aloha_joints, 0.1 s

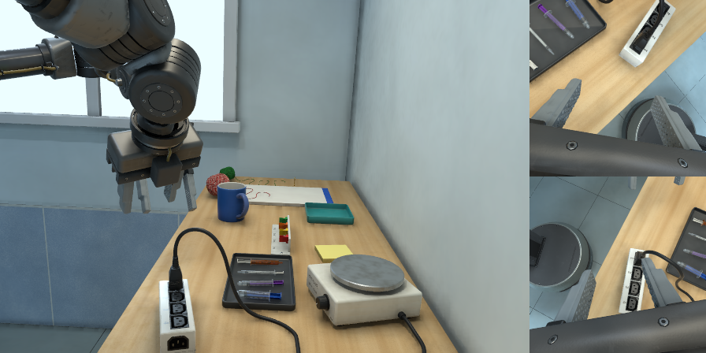R joints 119 28 -124 94 -32 42 -121, 549 -103 222, -14 56 -82, 91 39 11, 56. L joints 104 32 -110 100 -40 13 99, 579 94 146, 14 -56 -82, -91 -39 12, 84. Torso joints 678. Base. Camera 580 -722 407, 22 95 -24, 98 -21 4
[1.806, 0.566, -1.915, 1.745, -0.707, 0.226, 1.727, 0.76, 2.075, 0.487, -2.166, 1.648, -0.560, 0.736, -2.114, 0.51, 0.678, 0.000, 0.000, 0.000]

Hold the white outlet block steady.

[1.759, 0.553, -1.919, 1.705, -0.614, 0.276, 1.541, 0.73, 1.981, 0.545, -2.117, 1.650, -0.514, 0.650, -1.981, 0.48, 0.677, 0.000, 0.000, 0.000]
